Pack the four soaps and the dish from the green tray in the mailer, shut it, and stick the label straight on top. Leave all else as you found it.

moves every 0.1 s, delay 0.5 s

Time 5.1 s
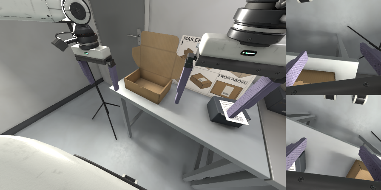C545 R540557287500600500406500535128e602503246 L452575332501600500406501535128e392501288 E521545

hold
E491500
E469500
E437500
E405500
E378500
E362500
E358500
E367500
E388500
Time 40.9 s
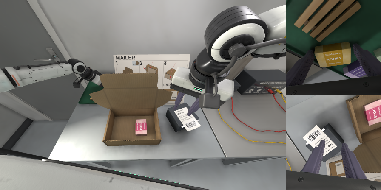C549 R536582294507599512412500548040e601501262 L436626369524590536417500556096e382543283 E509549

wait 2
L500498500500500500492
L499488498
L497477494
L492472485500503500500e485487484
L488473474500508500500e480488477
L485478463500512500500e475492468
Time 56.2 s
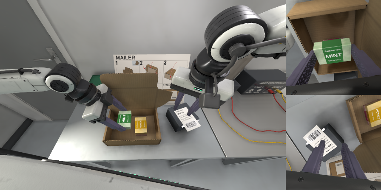C549 R536582294507599512412500548040e601501262 L478602294544590502496500600081e375536275 E509549

L500523500
L500532500
L500536500
L500535500
L500530500e504508504
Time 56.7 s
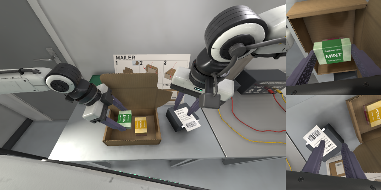C549 R536582294507599512412500548040e601501262 L477604294544590502496500600081e375537275 E509549

L500521500
L500512500
hold
hold
hold
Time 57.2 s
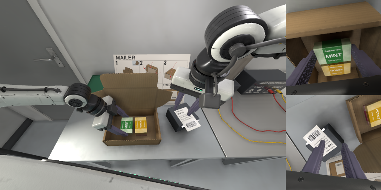C549 R536582294507599512412500548040e602501262 L478622294544590501496501600081e377544277 E509549

L500500500500501500511
hold
L500500499500500500500
hold
hold
hold
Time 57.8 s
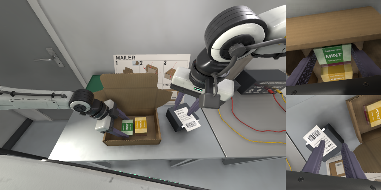C549 R536582294507599512412500548040e601501262 L478625294544590502496500600081e377545277 E509549

L500493501
L500479501
L499465500
L498456499
L491459499
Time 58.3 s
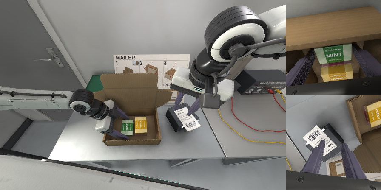C549 R536582294507599512412500548040e602501262 L478625294544590501496500600092e377545277 E509549

L480470499
L466482499
L455493499500499500500
L450499500500497500500
L448501500499496501500
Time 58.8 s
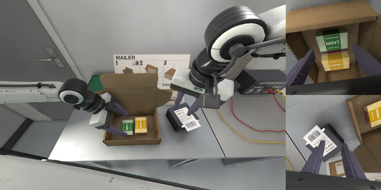C549 R536582294507599512412500548040e601501262 L477609294544590502496500600092e374538273 E509549

L448501501499492501500
L448501502500488500500
Re500500500 L448500505500485500500e497505449
L449500508500483501500
L452501513500482501500
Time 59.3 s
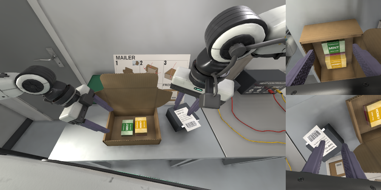C549 R536582294507599512412500548040e602501262 L458602294544590503494500600092e364538253 E509549

L454501517499482501500
L461500526499482501500
L470500535500482501500
L482501542500482501500
L494500546500482500500
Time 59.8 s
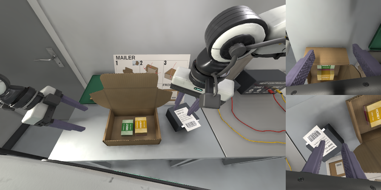C549 R536582294507599512412500548040e602501262 L426602297542590515467500595092e360539220 E509549

L504500549501481500500
L513501550501481501500
L518502549501482501500
L520502549501482500500
L521503549501482500500e514499551
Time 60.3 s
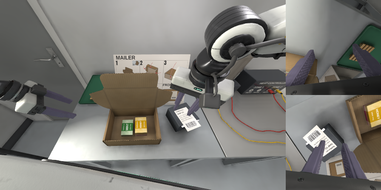C549 R536582294507599512412500548040e602501262 L410603312535590526440501580092e360538224 E509549

Re500498500 L521504548501482501500e519497551
L521505548501482501500e522498550
L520505548501482500500e528500548
L519506548501482500500e531499546
L518507549501483500500
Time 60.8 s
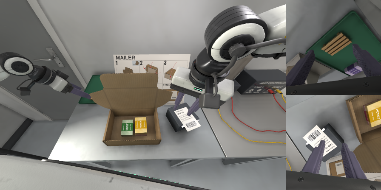C549 R536582294507599513412500548040e601500262 L418604342523590537414501552092e364538255 E509549

L517507549501483500500
L516508548501482500500
L513507542501485501500
L510505532501489501500
L506503520501493500500
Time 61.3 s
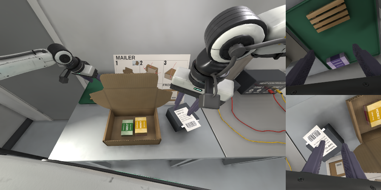C549 R536582294507599513412500548040e601500262 L428607368509590542402500520092e380538281 E509549

hold
hold
hold
hold
L500510506e506501503
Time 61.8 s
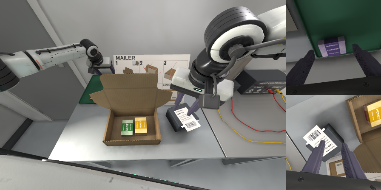C549 R536582294507599512412500548040e601500262 L435611390497590543400500493092e400540297 E509549

L500522511
L500528513
L499527513
L499521510
L500515506
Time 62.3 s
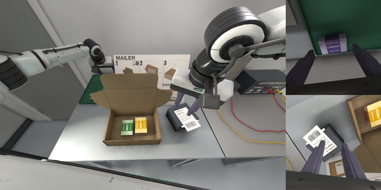C549 R536582294507599512412500548040e601501262 L435611391497590544400500492092e401541297 E509549

L500508503
hold
hold
hold
L499500500500500500484
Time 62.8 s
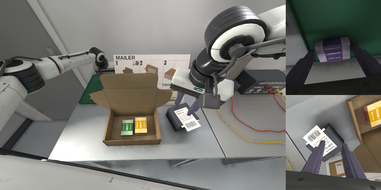C549 R536582294507599512412500548040e601500262 L435624397497590543400500492092e408547300 E509549

hold
L500500500
hold
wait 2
L500494499500500500492
L500483496
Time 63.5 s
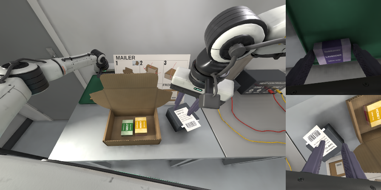C549 R536582294507599512412500548040e601500262 L435626398497590544400500492082e409548300 E509549

L498473490500502500500
L495470480500505500500
L489475470500509500500e460483480
L483482460499514500500e452486469
L479486455499517499500e451491463
L479487454499518499500
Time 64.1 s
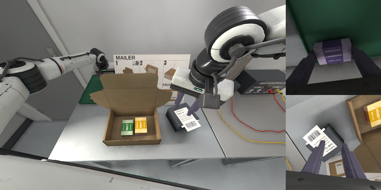C549 R536582294507599512412500548040e601500262 L435621396497590544400500492081e405545299 E509549

L479489453499518500500
L479489453499517500500
L479490452499517500500
L480491451499518500500
L482493451499519500500
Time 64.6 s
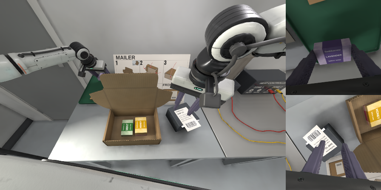C549 R536581294507599512412500548040e602500262 L428610380505590544401500512081e385539286 E509549

L483494450499519500500
L485496449499518500500
L488497448500518499500
L494498448500519499500
Re501500500 L501499448499519500500e497503460
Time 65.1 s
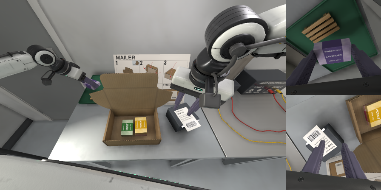C549 R536582294507599512412500548040e602500262 L415604351520590539412500547081e365538256 E509549

L510500450499519500500
L520500454499519500500
L530500459499519500500
L538500467499519500500
L545500475499518499500
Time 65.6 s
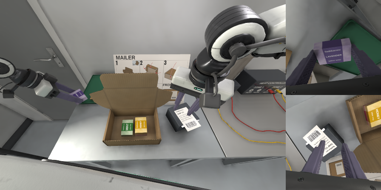C549 R536582294507599512412500548040e602500262 L409602323533590530433500574081e360538231 E509549

L549500481500518499500
L551500485500518500500
L552499490500516500500
L552499494500513499500
L552499496500510499500
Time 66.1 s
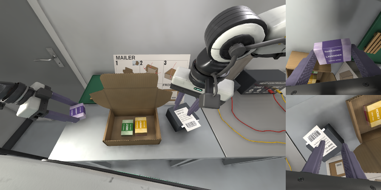C549 R536582294507599512412500548040e601501262 L424602301540590516463500593081e360538226 E509549

L552500497500507499500e517498556
L552499499e523497557
L546499501e525497547
L535499501e521498535
L520499500
